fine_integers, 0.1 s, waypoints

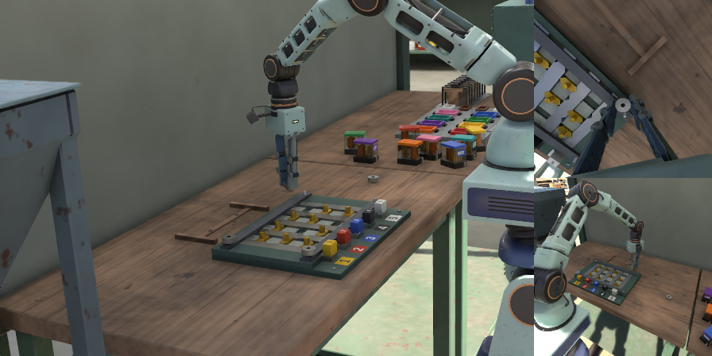R 602 -56 962, 0 0 -100, 87 -50 0, 29. Base. Camera -335 1634 1539, 49 -83 -28, -87 -49 -6
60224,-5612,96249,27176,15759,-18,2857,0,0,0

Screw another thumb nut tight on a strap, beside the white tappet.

58352,-8395,95749,21089,23282,-12,0,-26,9,3
